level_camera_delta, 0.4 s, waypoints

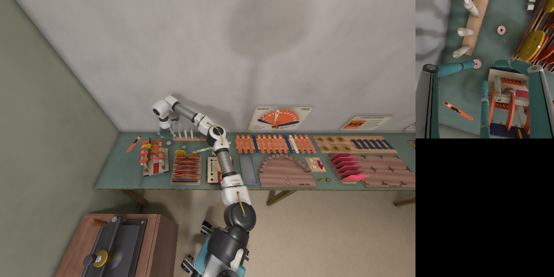R -282 826 631, -4 100 6, -17 5 -98, 48, tips 0 -30 199, 26 15 200, -26 15 200. Base. Head -59 53. Camera 964, 0 80 60, 100 0 0

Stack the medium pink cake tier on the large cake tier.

R461550522501489500501t500500500i500500500m500500500 B500500500 E501500
